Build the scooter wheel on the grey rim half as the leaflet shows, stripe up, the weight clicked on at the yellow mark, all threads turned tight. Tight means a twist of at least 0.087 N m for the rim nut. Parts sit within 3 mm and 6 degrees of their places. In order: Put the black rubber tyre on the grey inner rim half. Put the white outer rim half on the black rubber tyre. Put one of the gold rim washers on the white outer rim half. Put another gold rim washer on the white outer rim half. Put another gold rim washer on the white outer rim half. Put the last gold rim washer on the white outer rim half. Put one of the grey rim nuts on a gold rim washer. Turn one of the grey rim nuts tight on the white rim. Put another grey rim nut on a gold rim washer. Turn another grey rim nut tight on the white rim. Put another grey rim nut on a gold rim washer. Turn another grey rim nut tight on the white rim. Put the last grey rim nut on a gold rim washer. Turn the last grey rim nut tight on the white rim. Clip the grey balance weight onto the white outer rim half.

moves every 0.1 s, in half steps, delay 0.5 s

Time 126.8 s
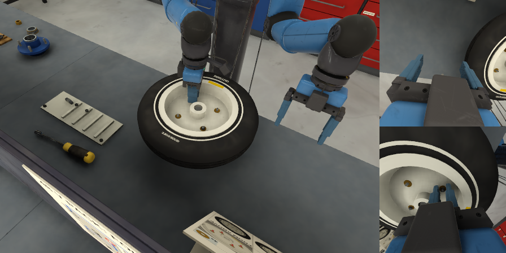C551 R507638387500600500509500600018e489591464 L570620341487597479415500553094e573597426

R500498500500386500500
R500500502500386500500
R500500502500386500500
R500500500500386500500
R500500500500384500500
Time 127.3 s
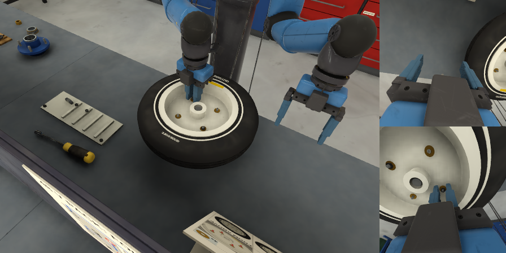C551 R507638387500600500415500553018e489591464 L570620341487597479415500553094e573597426

R500500500498384500500
R500498500498386500500
R500498500500386502500
R500500500500384502500
R500500500500384500500
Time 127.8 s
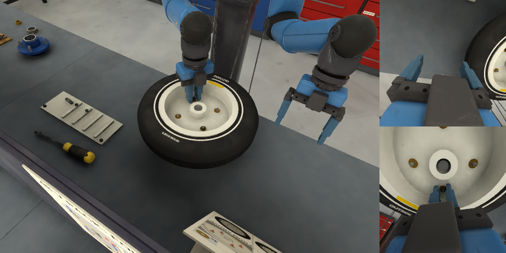C551 R507638387501600500413501450018e489591464 L570620341487597479415500553094e573597426

R500500500500386500500
R500500500498386500500
R500500500498384500500
R500498502500392500482
R500498502500434500500
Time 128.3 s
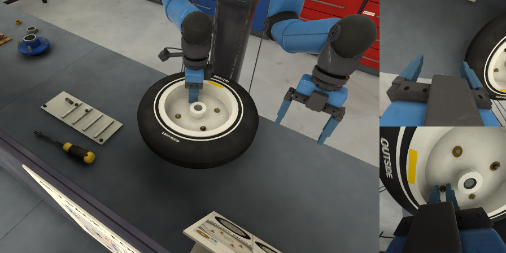C551 R507638387500600500515500401018e489591464 L570620341487597479415500553094e573597426

R500500500500476500500
hold
hold
hold
R500498500500508500500
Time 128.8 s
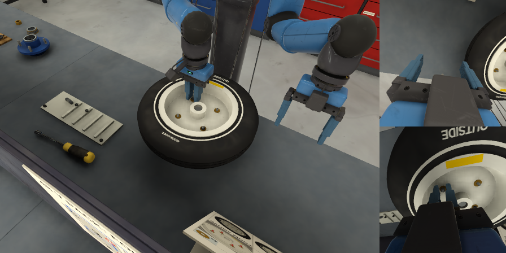C551 R507638387500600500589500454018e489591464 L570620341487597479415500553094e573597426

R500498500500550500500
R500498500500592500500
R500498500500610500500
R500498500500614500500
R500498500500616500500
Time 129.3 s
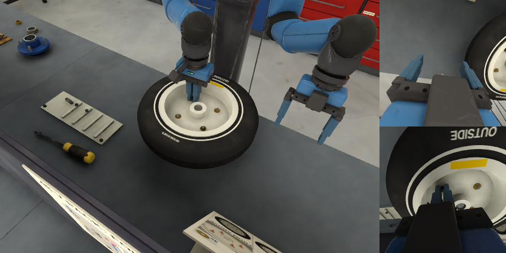C551 R507638387500600500588500453009e489591464 L570620341487597479415500553094e573597426

R500498500500616500500
R500498500500614500500
R500498500500614500500
R500498500500616500500
R500498500500616500500
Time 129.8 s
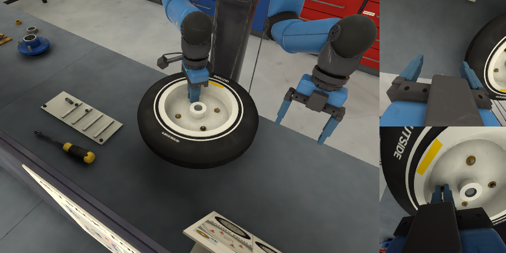C551 R507638387500600500509500400009e489591464 L570620341487597479415500553094e573597426

R500498500500614500500
R500498500500616500500
R500498500500616500500
R500498500500616500500
R500498500500614500500
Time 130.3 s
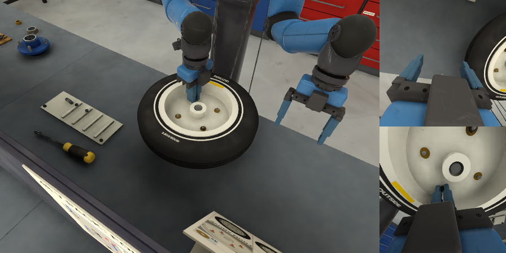C551 R507638387500600500422500437009e489591464 L570620341487597479415500553094e573597426

R500498500500614500500
R500498500500616500500
R500498500500616500500
R500498500500614500500
R500498500500614500500
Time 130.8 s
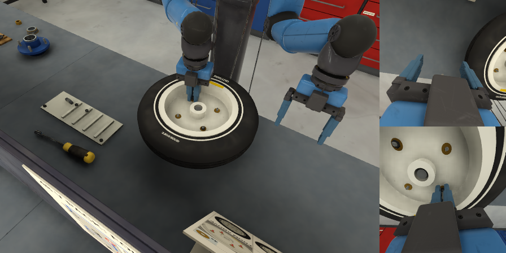C551 R507638387500600500408500540009e489591464 L570620341487597479415500553094e573597426

R500498500500616500500
R500498500500616500500
R500498500500616500500
R500498500500608500500
R500498500500566500500
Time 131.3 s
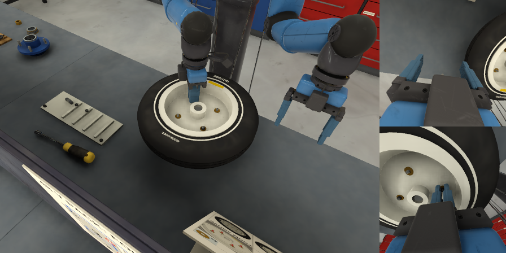C551 R507638387500600500503500600009e489591464 L570620341487597479415500553094e573597426

R500498500500524500500
hold
hold
hold
hold
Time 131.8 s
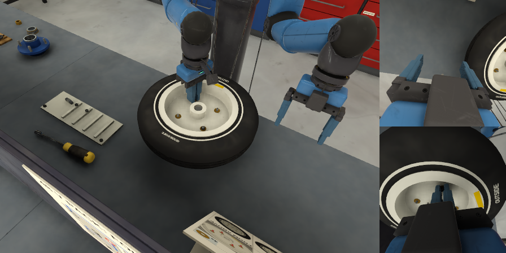C551 R507638387500600500581500558009e489591464 L570620341487597479415500553094e573597426

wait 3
R500496500500500500510
R500496500500500500509
hold
hold
R500500502
hold
R500500502500474500500
R500500502500428500500
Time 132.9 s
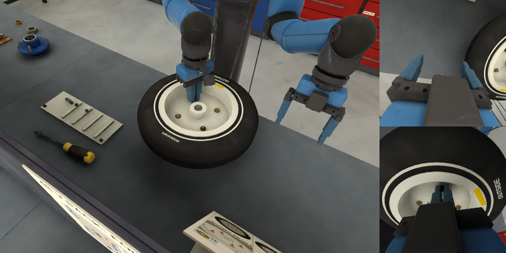C551 R507638387500600500584500555013e489591464 L570620341487597479415500553094e573597426

R500500500500396500500
R500500500500386500500
R500500500500384500500
R500500500500384500500
R500498500500386500500
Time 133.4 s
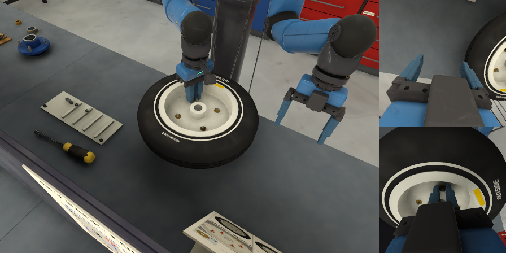C551 R507638387500600500574500567018e489591464 L570620341487597479415500553094e573597426

R500498500500386500500
R500500502500384500500
R500500502500384500500
R500500500500386500500
R500500500500386500500
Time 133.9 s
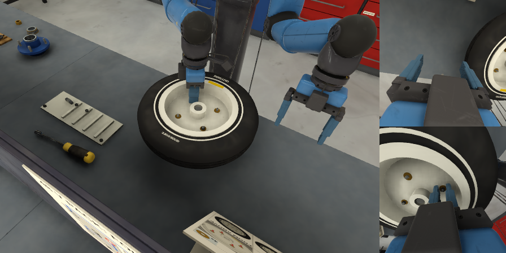C551 R507638387500600500487500599018e489591464 L570620341487597479415500553094e573597426

R500500500500384500500
R500498500500384500500
R500498500500386500500
R500500500500386500500
R500500500500384500500
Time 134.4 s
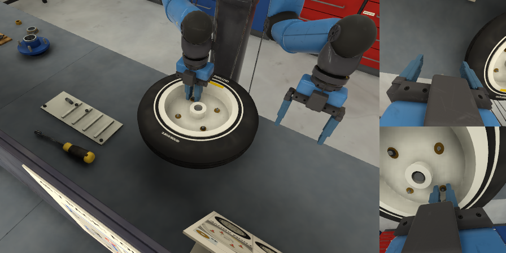C551 R507638387500600500406500534018e489591464 L570620341487597479415500553094e573597426

R500500500500386500500
R500498500500386500500
R500498502500384500500
R500500502498384500500
R500500500498386500500
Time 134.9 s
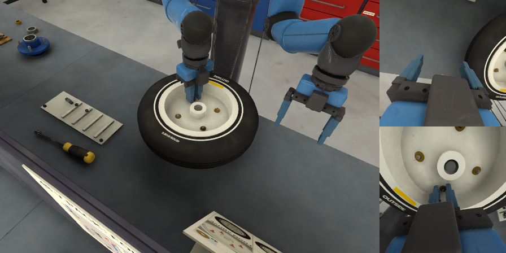C551 R507638387500600500426500433018e489591464 L570620341487597479415500553094e573597426

R500500500500386500500
R500500500500384500500
R500500500500410500482
R498498500500458500500
R500498500500490500500
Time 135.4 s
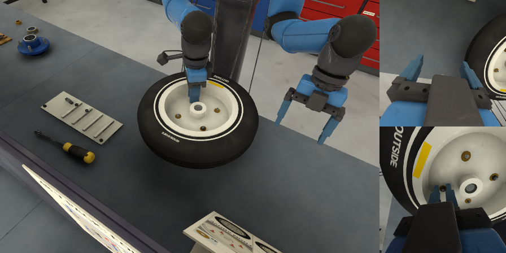C551 R507638387500600500536500407018e489591464 L570620341487597479415500553094e573597426

R500500500
hold
hold
R500500502500526500500
R500500502500572500500
